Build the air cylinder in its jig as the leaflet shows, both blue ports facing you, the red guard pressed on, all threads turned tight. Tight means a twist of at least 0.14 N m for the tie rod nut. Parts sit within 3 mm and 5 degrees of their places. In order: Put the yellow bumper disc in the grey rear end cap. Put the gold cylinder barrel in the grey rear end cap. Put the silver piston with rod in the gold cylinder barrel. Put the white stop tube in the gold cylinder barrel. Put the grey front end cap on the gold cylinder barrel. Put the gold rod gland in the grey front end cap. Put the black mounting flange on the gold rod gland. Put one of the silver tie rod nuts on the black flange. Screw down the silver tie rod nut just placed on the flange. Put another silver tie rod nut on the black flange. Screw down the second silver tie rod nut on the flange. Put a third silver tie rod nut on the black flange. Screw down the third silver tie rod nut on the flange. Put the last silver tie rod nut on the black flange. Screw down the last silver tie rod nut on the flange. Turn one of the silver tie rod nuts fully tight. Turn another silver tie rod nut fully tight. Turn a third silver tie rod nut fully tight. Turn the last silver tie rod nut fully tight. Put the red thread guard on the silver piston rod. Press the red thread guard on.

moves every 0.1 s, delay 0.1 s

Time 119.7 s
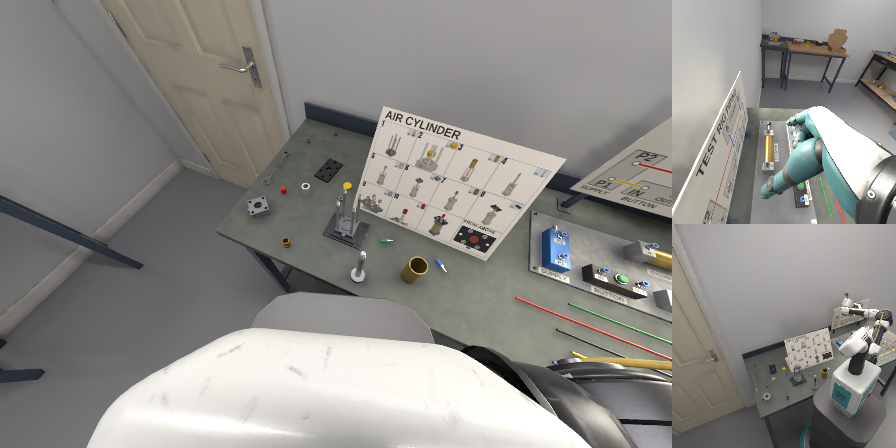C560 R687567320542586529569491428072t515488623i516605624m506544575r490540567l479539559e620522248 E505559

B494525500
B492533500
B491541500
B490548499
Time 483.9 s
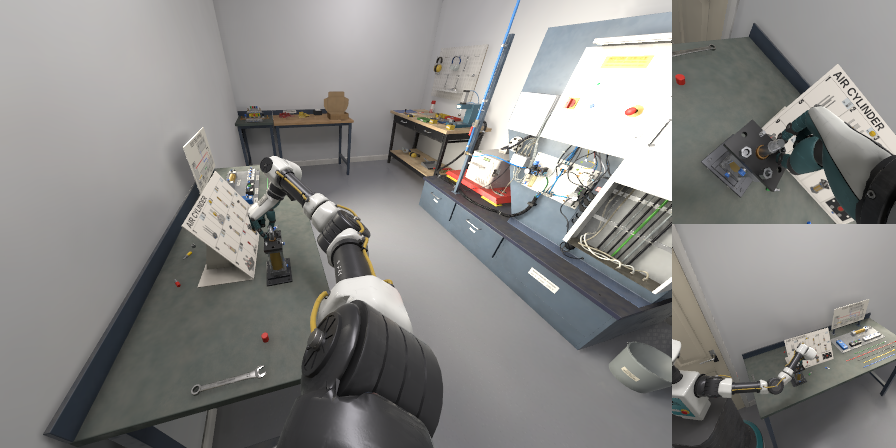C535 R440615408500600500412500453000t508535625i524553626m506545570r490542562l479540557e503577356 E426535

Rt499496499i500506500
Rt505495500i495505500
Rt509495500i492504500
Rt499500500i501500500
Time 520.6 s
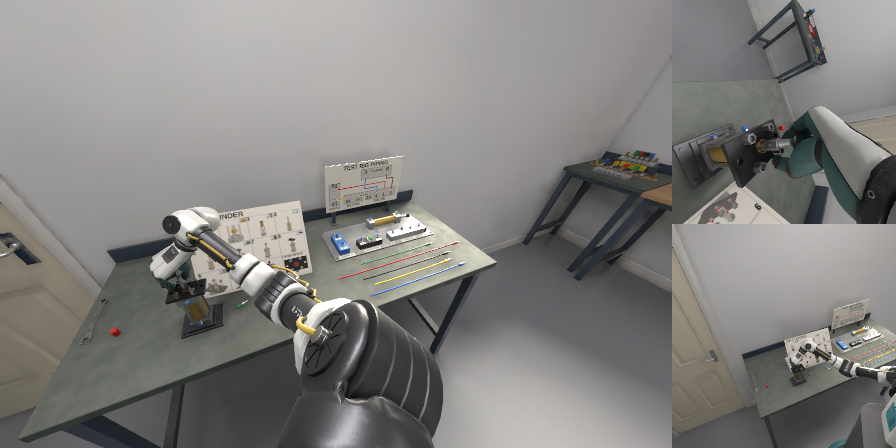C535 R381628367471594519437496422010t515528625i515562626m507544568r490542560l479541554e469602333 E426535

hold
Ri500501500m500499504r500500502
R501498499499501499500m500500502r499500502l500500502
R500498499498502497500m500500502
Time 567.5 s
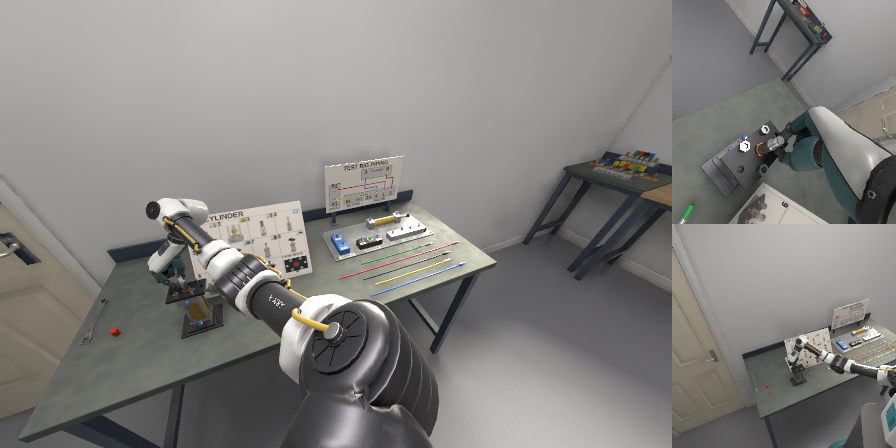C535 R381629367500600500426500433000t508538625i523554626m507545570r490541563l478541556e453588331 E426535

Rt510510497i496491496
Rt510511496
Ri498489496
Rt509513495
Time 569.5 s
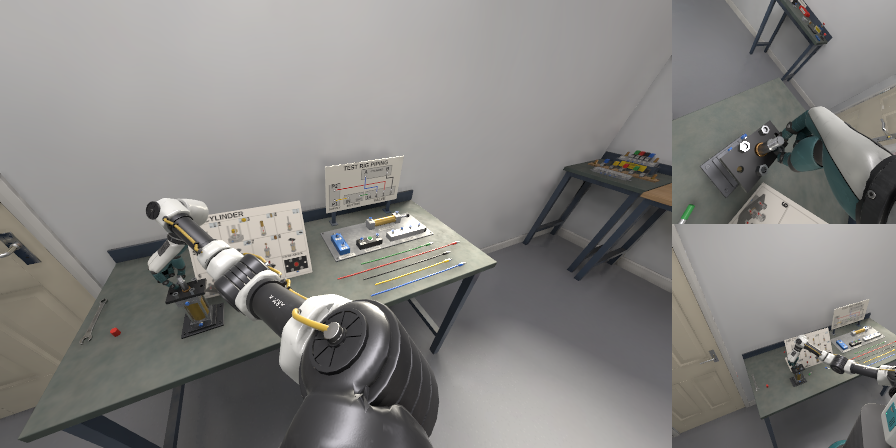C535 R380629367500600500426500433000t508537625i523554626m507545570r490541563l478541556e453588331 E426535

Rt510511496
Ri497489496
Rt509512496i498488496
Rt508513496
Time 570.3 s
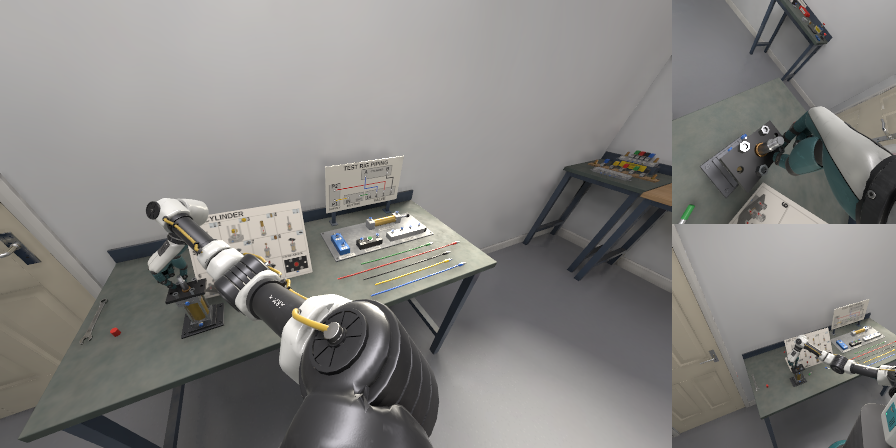C535 R381629367500600500426500433004t515533625i516559627m507545570r490541563l478541556e453588331 E426535

Rt493499500i506501500
Rt489503500i510497500
Rt489506500i510495500
Rt495507500i506494500
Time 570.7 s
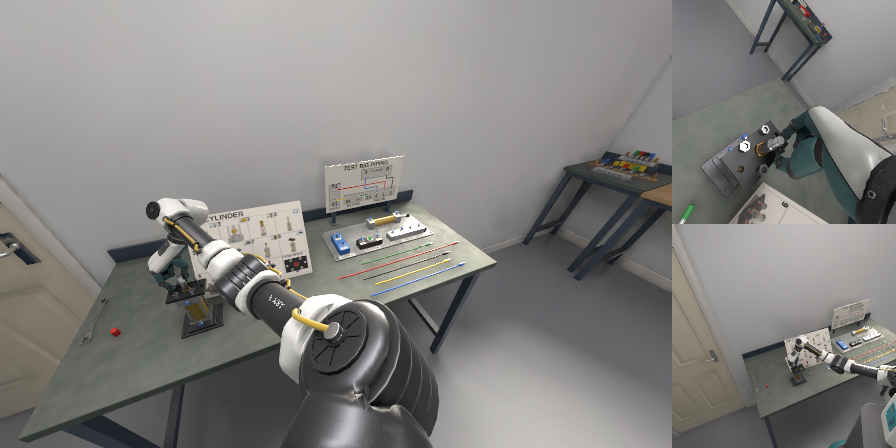C535 R381629367500600500426500433007t509531624i522561626m507545570r490541563l478541556e453588331 E426535

Rt502509500i499491499
Rt509511499i495488497
Rt510511498i494488496
Rt511507499i496493498
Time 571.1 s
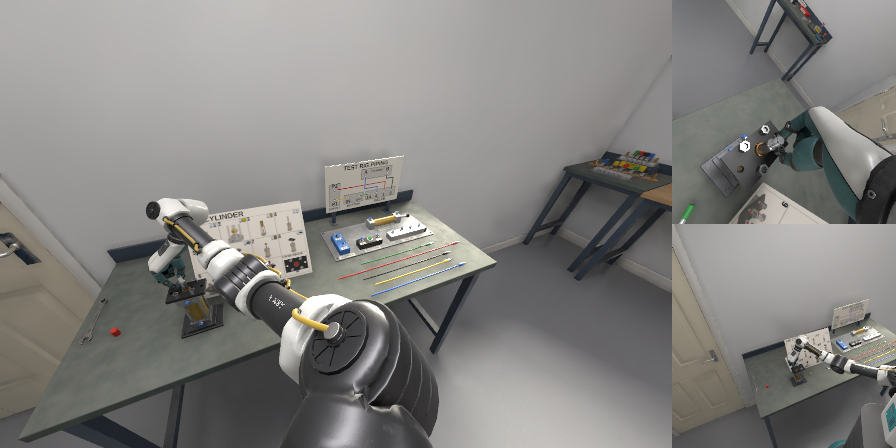C535 R381629367500600500426500433000t506539625i525553626m507545570r490541563l478541556e453588331 E426535

Ri496493497
R501499498t511507498
Rt510509497i496491496
Rt510510496
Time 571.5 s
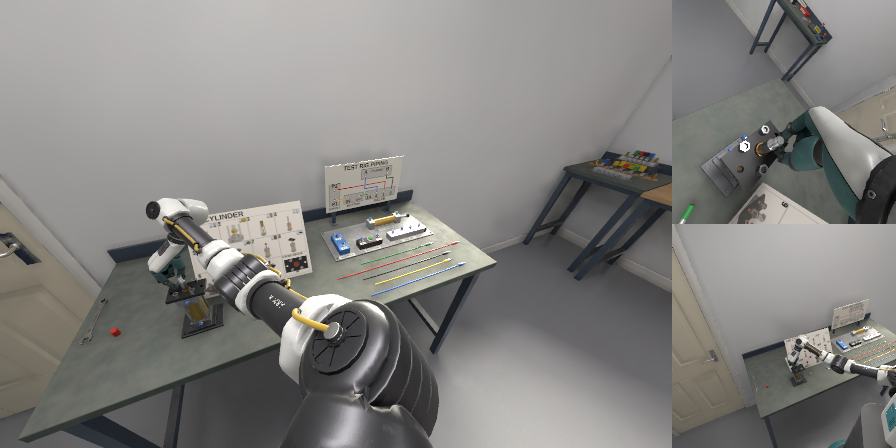C535 R380629367500600500426500433000t508537625i523555626m507545570r490541563l478541556e453588331 E426535

Rt510511496i497490496
Ri498489496
Rt509513496
hold
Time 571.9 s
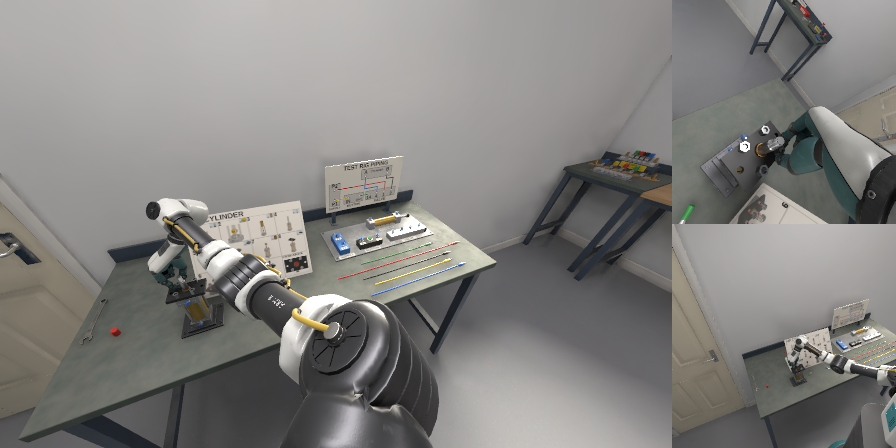C535 R380629367500600500426500433001t512535625i518557626m507545570r490541563l478541556e453588331 E426535

Rt503499500i498502500
Rt502496499i498505499
Rt501496499i500505499
Rt496498500i504503500
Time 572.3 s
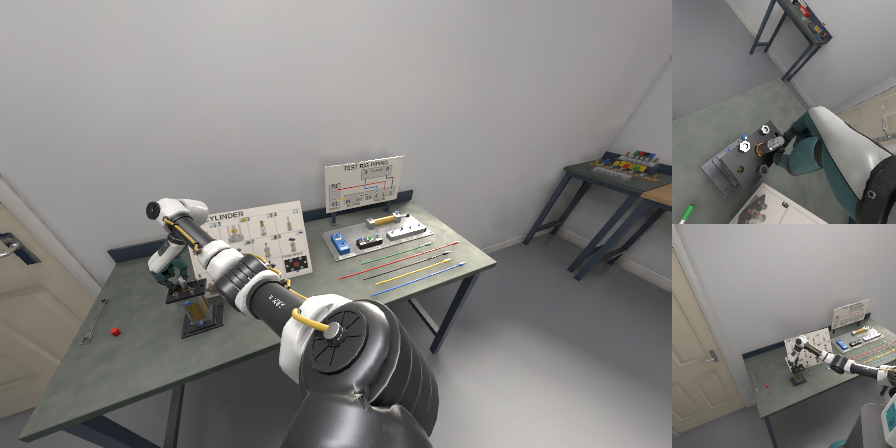C535 R381629367500600500426500433004t515533625i516559626m507545570r490541563l478541556e453588331 E426535

Rt491501500i509499500
Rt488505500i510495500
Rt492507500i508493500
Rt499508499i502492499
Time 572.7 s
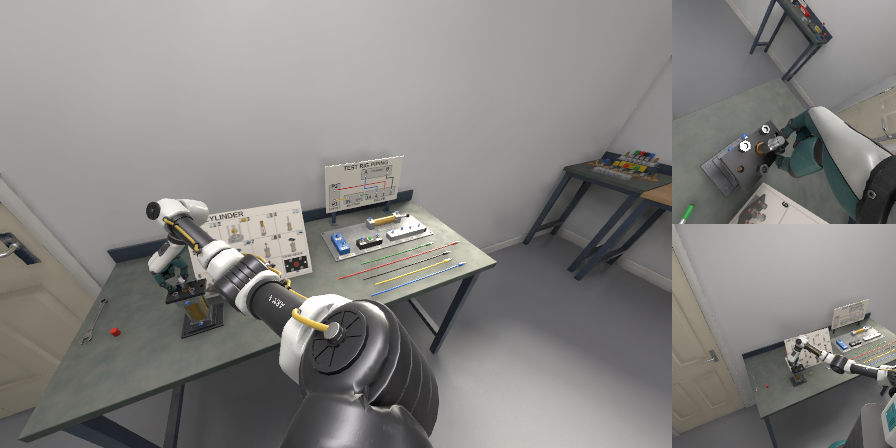C535 R381629367500600500426500433005t507532624i524560626m507545570r490541563l478541556e453588331 E426535

Rt507510499i496490498
Rt510511498i493488496
Rt511507500i495492498
Rt511507499i497493497
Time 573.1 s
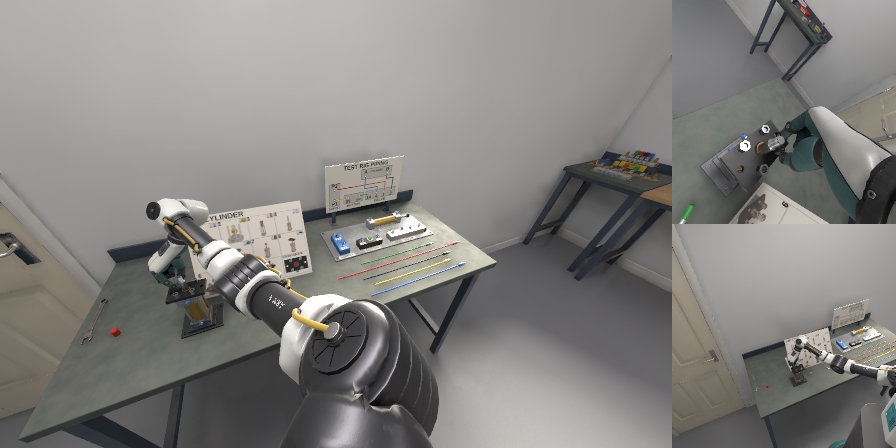C535 R381629367500600500426500433000t506539624i525553626m507545570r490541563l478541556e453588331 E426535

Ri497492497
Rt510509497i497492496
Ri496491496
Rt510511496
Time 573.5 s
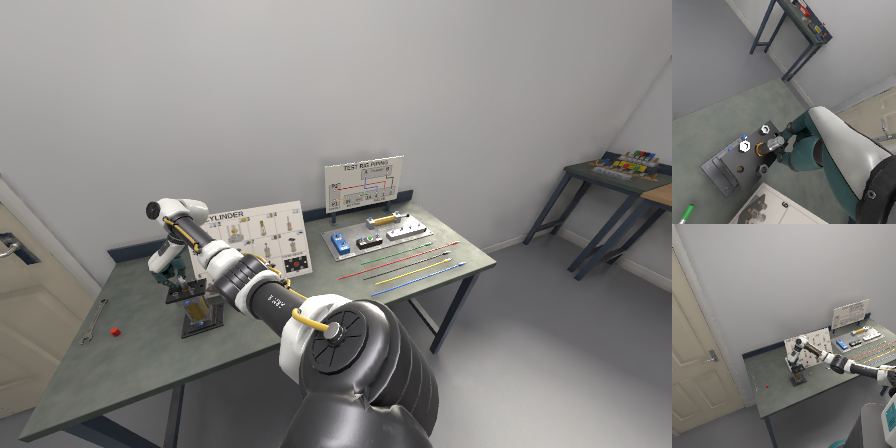C535 R381629367500600500426500433000t509537625i522555626m507545570r490541563l478541556e453588331 E426535

Ri497489496
Rt510512496
hold
Rt506499500i498502500
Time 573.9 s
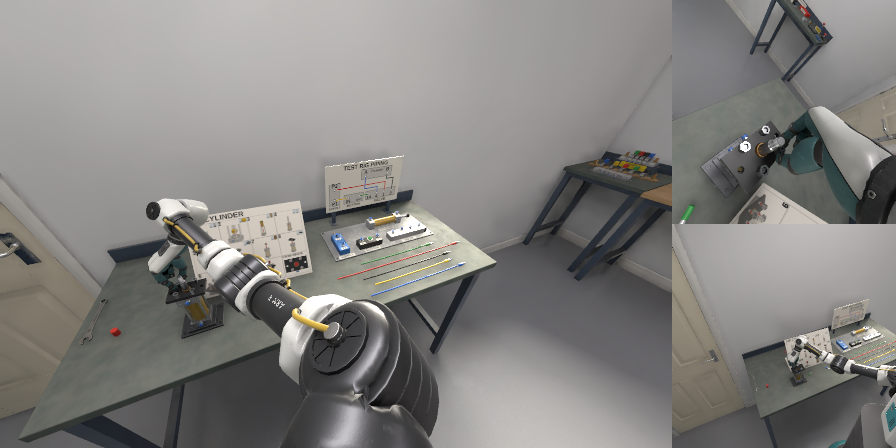C535 R381629367500600500426500433001t510535625i518557626m507545570r490541563l478541556e453588331 E426535

Rt505496500i498505500
Rt504496500i498505500
Rt499497499i502503499
Rt493500500i507500500
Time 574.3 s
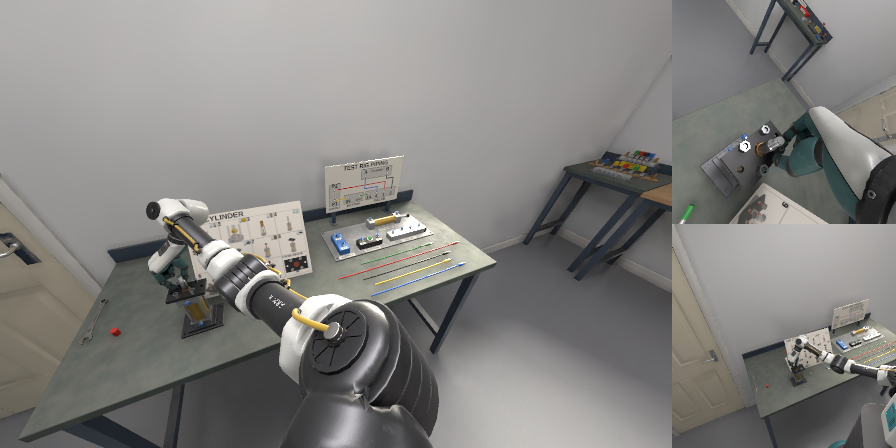C535 R381629367500600500426500433007t515531625i516561626m507545570r490541563l478541556e453588331 E426535

Rt489504500i511497500
Rt490506500i510495500
Rt495507499i504493499
Rt504509499i498491498
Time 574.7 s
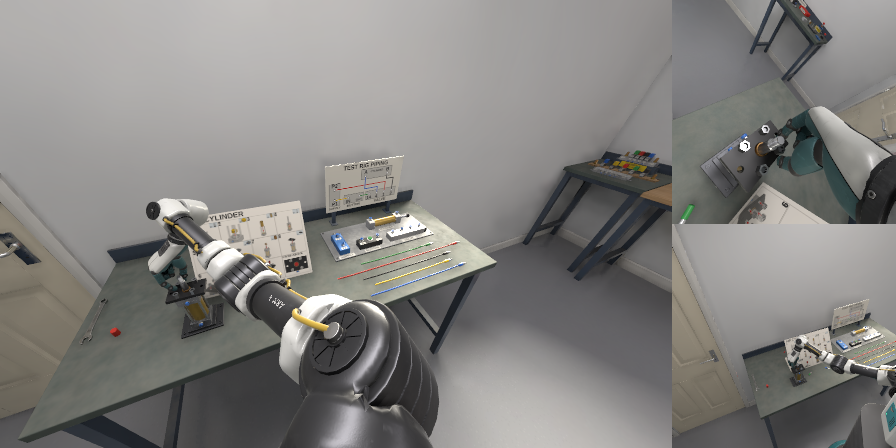C535 R381629367500600500426500433002t504535625i527558626m507545570r490541563l478541556e453588331 E426535

Rt509512499i494488497
Rt512508499
hold
Ri496492497
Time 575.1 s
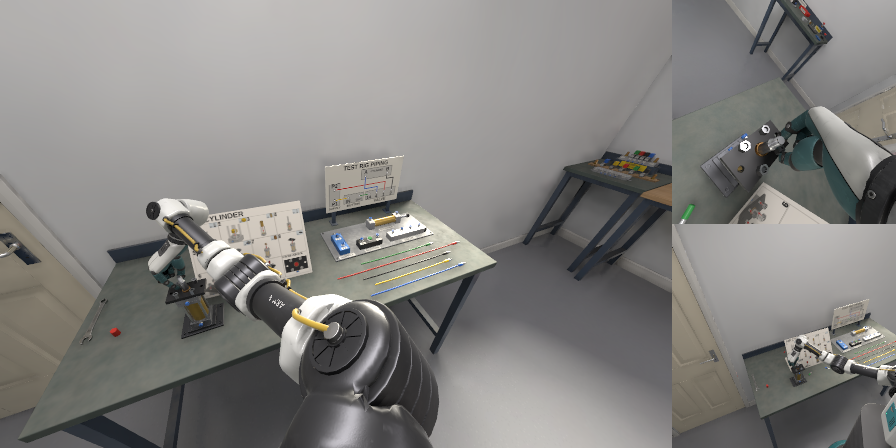C535 R381629367500600500426500433000t506538625i525554626m507545570r490541563l478541556e453588331 E426535

Rt508509497
Rt508510497i496492496
Rt509511496
Ri497491496
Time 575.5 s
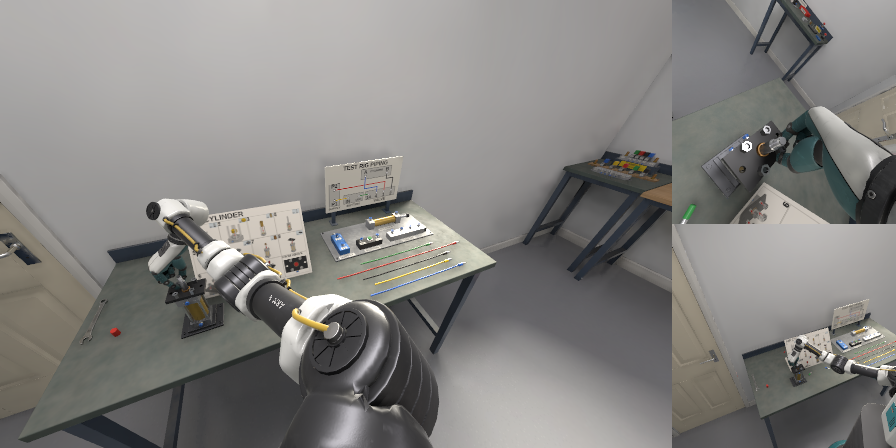C535 R381629367500600500426500433000t510536625i522554626m507545570r490541563l478541556e453588331 E426535

Rt509512496i497491496
hold
Rt504500500i498503501
Rt501498500i499506501
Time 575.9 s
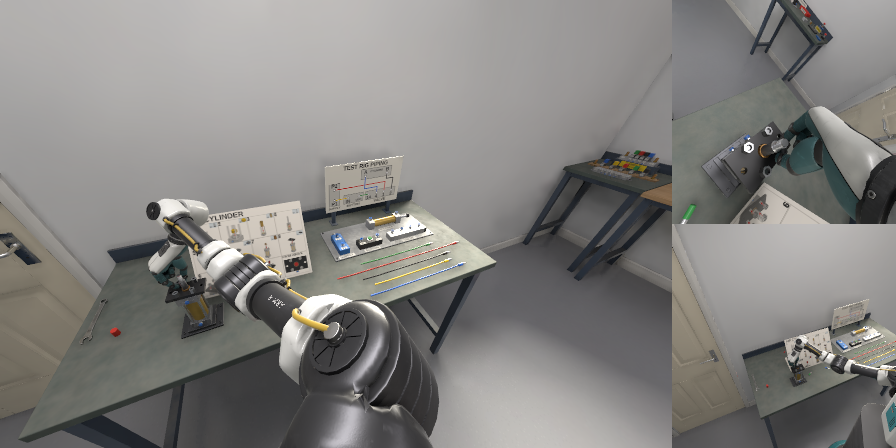C535 R381629367501600500426500433000t513535625i518554625m507545570r490541563l478541556e453588331 E426535

Rt497492500i500511501
Rt495494500i501508501
Rt493499499i505503500
Rt491503500i508498500
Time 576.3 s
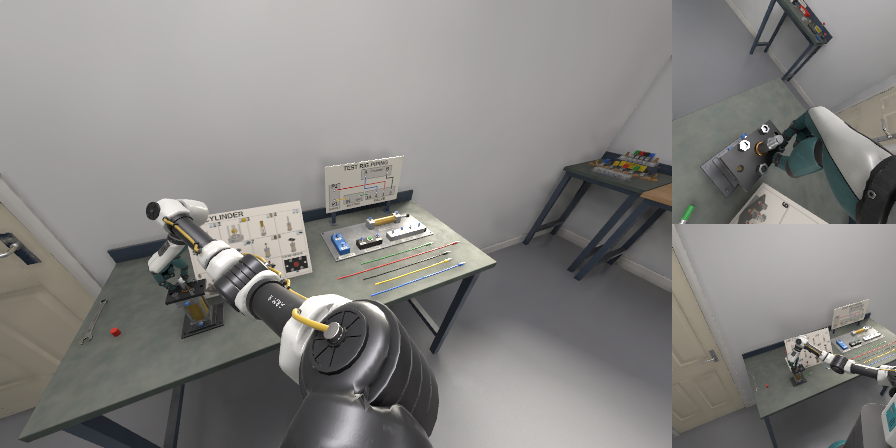C535 R380629367500600500426500433008t513531624i518562626m507545570r490541563l478541556e453588331 E426535

Rt491505500i509495500
Rt494506500i505494500
Rt501508500i500492499
Rt508511499i495489497
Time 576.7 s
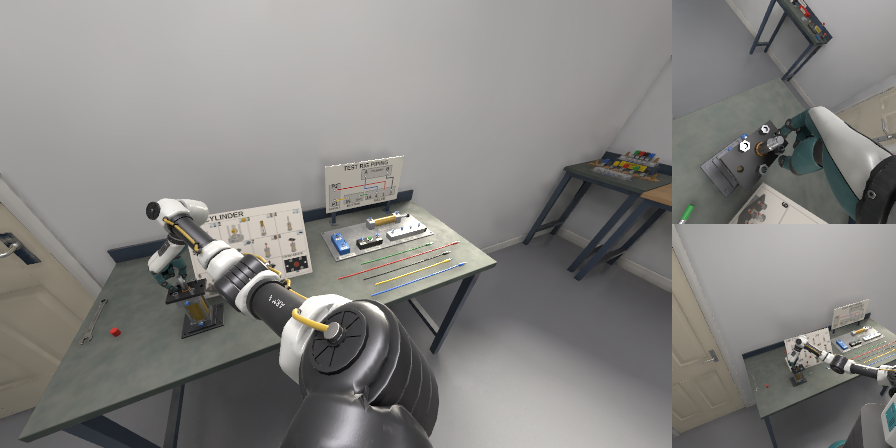C535 R380629367500600500426500433000t504536624i528557626m507545570r490541563l478541556e453588331 E426535

Rt510512498i494488496
Rt511507499i495492498
hold
Ri497493497
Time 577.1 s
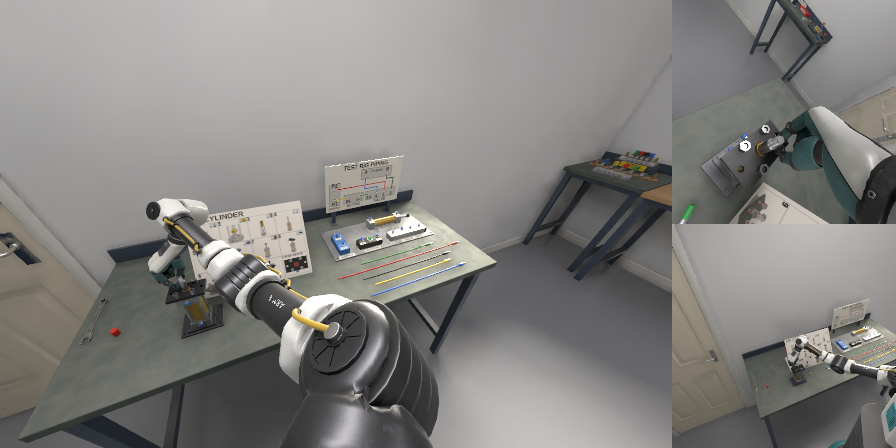C535 R381629367500600500426500433000t505540624i524554626m507545570r490541563l478541556e453588331 E426535

hold
hold
Rt512507498
Ri497492497
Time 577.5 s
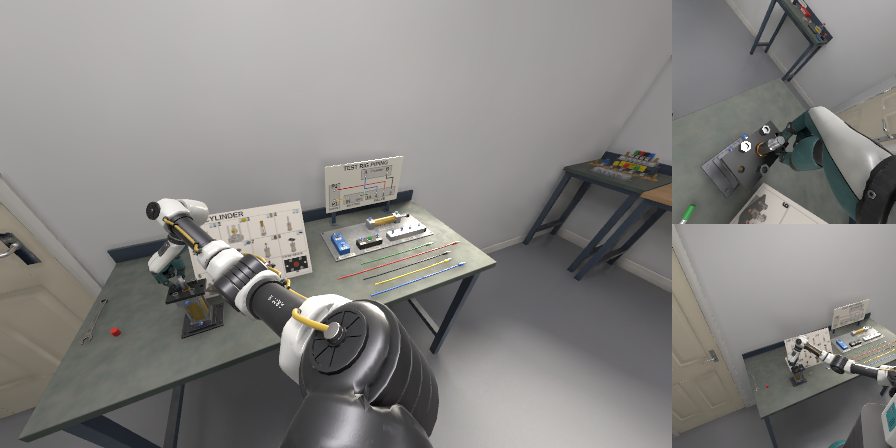C535 R381629367500600500426500433000t505539624i523554626m507545570r490541563l478541556e453588331 E426535

Rt512508498
hold
Rt509509498
Rt505502500i501499499
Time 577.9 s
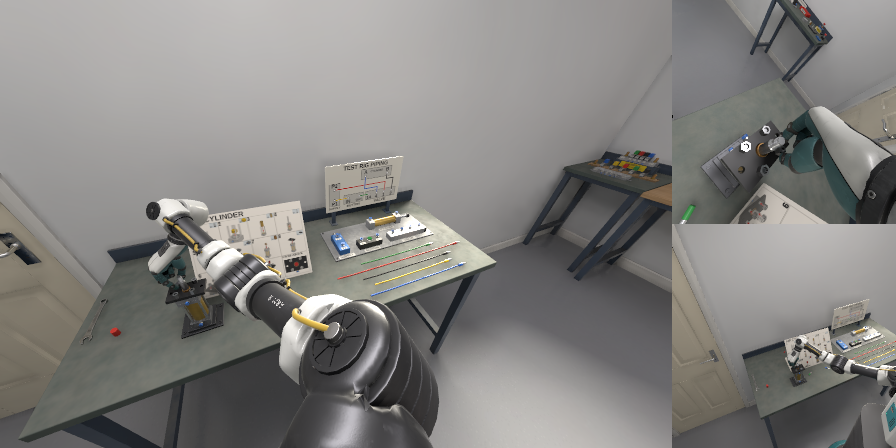C535 R381629367500600500426500433000t505538624i522555626m507545570r490541563l478541556e453588331 E426535

Rt501496501i503504500
Rt502495501i503505500
Rt503494500i499505500
Rt506495500i496504500
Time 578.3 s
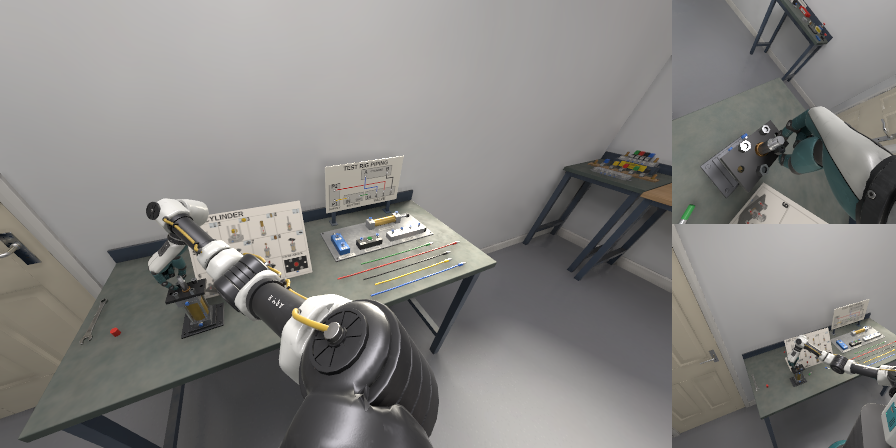C535 R380629367500600500426500433003t506534625i524559626m507545570r490541563l478541556e453588331 E426535

Rt507496500i493503500
Rt499500500i501500500
Rt500501500i499500500m500499502
Rt503500500i496501500m500499504r500500502l501499502
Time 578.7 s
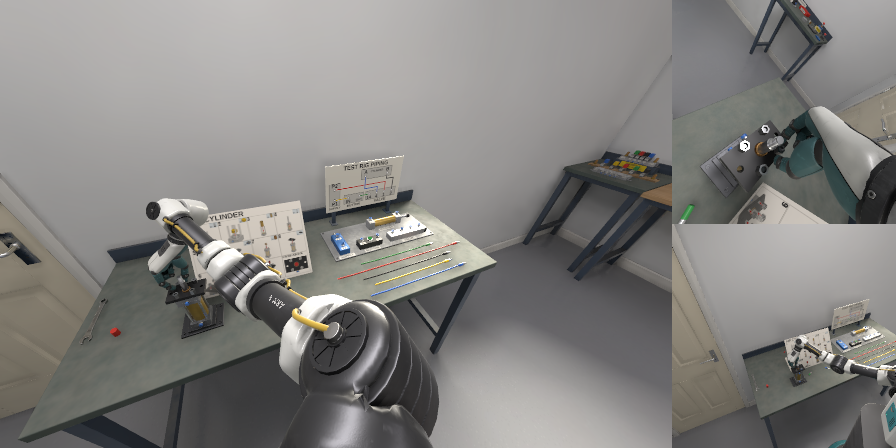C535 R380629367500600500426500433008t512530624i519562626m507545570r490541563l478541556e453588331 E426535

Rm500499504l501499503
R501497498
R501492498r500500502
R501485498
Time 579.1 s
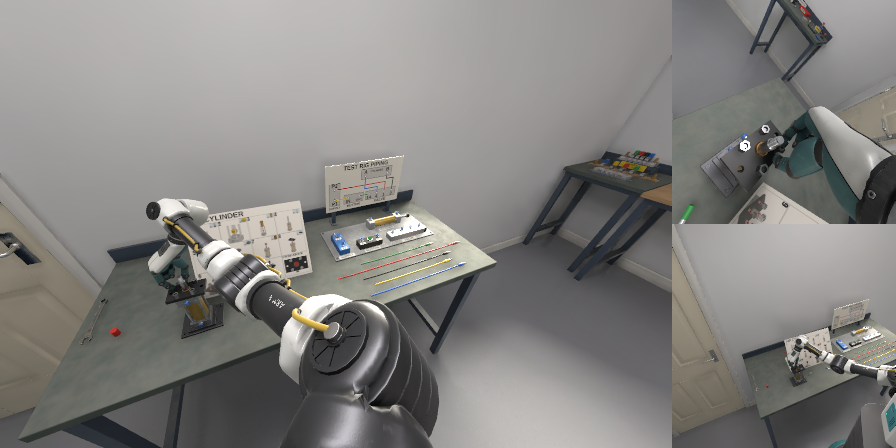C535 R381629367500600500426500433008t514531624i516563626m507544574r490541565l479540559e453588331 E426535

R502475498
R501467498
R501462499
R501465498
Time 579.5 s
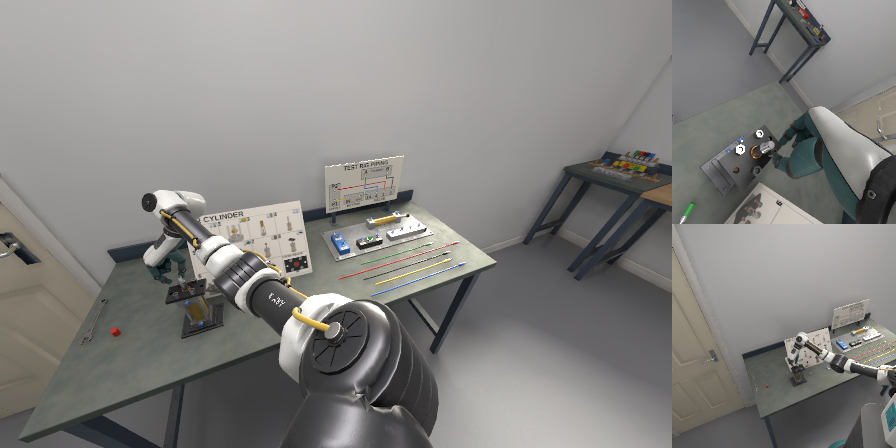C535 R381621367500600500426500433008t515531624i516563626m507544574r490541566l479540559e453586332 E426535

R502473498
R502483498
R501491499
hold
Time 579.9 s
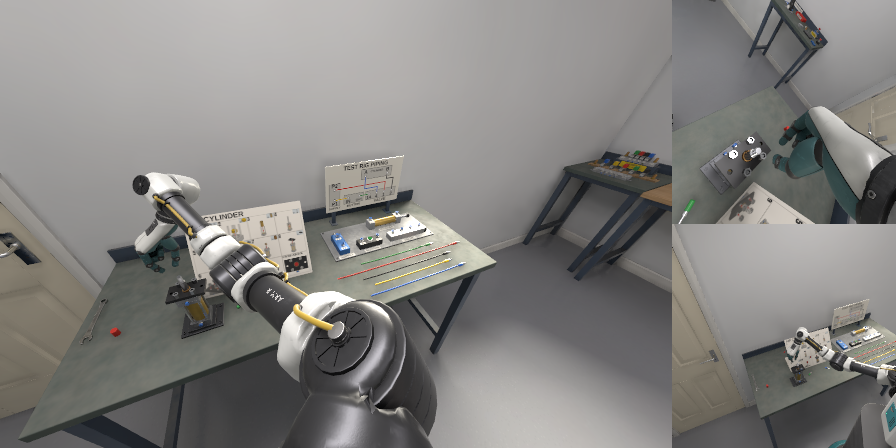C535 R381610367500600500426500433008t515531624i516563626m507544574r490541566l479540559e452582333 E426535

R501498498
hold
hold
Rt500498500i499504500
Rt500487502i499516502
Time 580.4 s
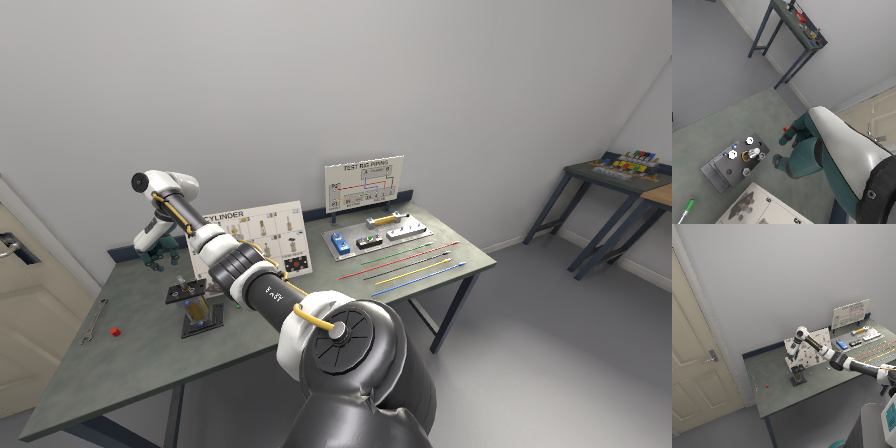C535 R381610367500600500426500433008t515530624i515563626m507544574r490541566l479540559e452582333 E426535

Rt500474502i499525502
Rt501468500i499528500
Rt501470497i501526496
Ri501518496
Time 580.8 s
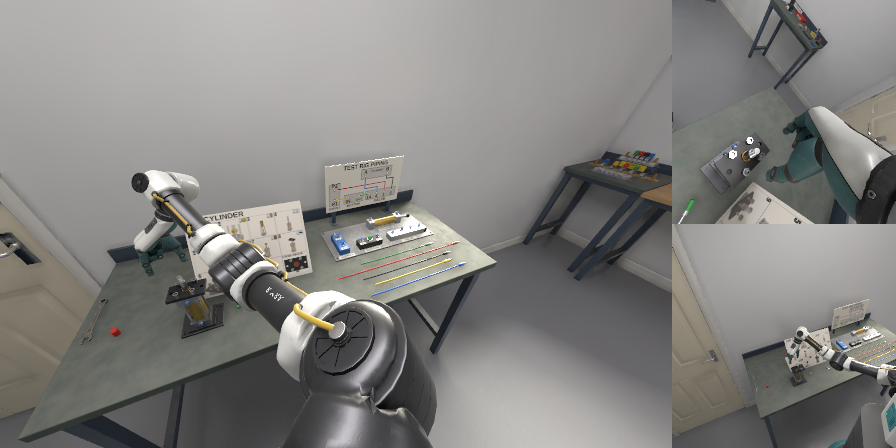C535 R381610367500600500426500433050t515503626i514591627m507544574r490541566l479540559e452582333 E426535

Rt500490497
Rt500496499
hold
hold
R500499498501502501500t500504501i500498501
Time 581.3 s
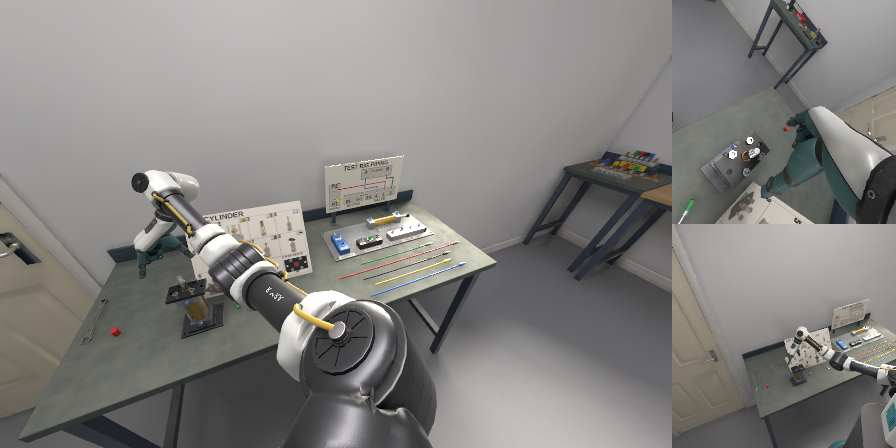C535 R381610367500600500426500433072t515488623i515605624m507544574r490541566l479540559e452582333 E426535

R499499498503503503500t500512501i500488501
R498500498506506505500t500515501
R497501497509509507500t500513498i500487497
R498503494512511508500t500510492i500488488
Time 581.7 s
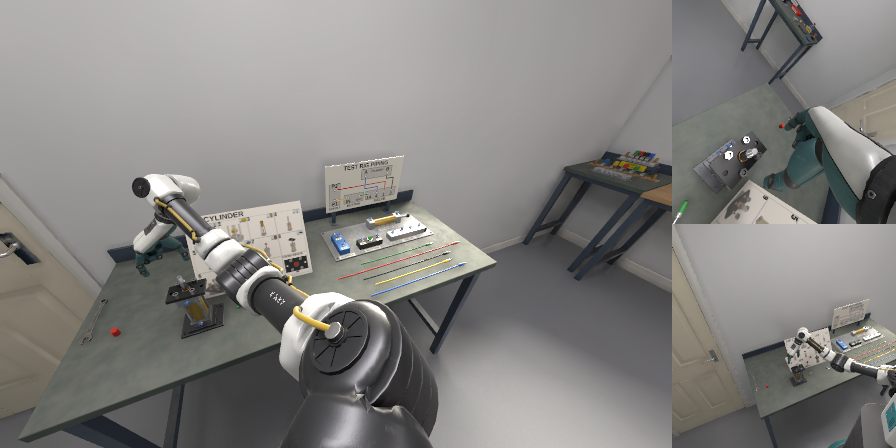C535 R379610367496600506422500438053t516501624i515593625m507544574r490541566l479540559e454586333 E426535

R500503491513511509500t500512484i501486483
R503504487513511509500t500510485i501489486
R506505484513512508500t501511489i501490493
R510507480514512506500t501511496i501490499
